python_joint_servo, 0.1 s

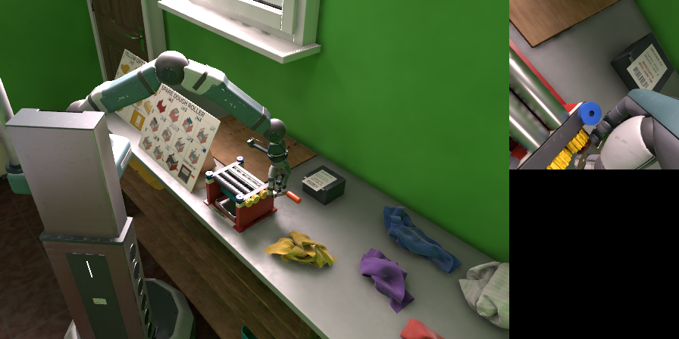R joints 90 52 76 41 -50, 45 -605 980, -46 23 -86, 61 -62 -49, 6, tips 17 31 124, 16 60 125, 7 45 63. Torso joints 747. Base. Camera -1059 -581 1890, 80 3 -59, 6 -100 2
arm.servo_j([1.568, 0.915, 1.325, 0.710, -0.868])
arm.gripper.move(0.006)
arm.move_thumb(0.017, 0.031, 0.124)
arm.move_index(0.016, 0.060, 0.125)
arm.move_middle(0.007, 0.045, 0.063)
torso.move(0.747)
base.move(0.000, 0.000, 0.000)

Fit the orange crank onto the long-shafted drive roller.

arm.servo_j([1.570, 1.011, 1.142, 0.916, -0.809])
arm.gripper.move(0.000)
arm.move_thumb(0.019, 0.063, 0.110)
arm.move_index(0.022, 0.030, 0.110)
arm.move_middle(0.007, 0.044, 0.063)
